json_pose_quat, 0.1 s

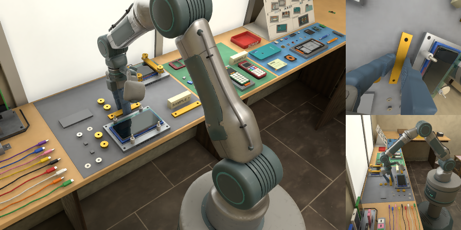R 510 -187 13, -22 9 -97, -89 38 24, 20. Base. Camera 22 474 760, 30 -67 -68, -88 -47 6
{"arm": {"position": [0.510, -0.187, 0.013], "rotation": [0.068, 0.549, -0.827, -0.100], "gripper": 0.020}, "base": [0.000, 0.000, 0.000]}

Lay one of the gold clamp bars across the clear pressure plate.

{"arm": {"position": [0.509, -0.187, 0.034], "rotation": [0.068, 0.549, -0.827, -0.101], "gripper": 0.015}}
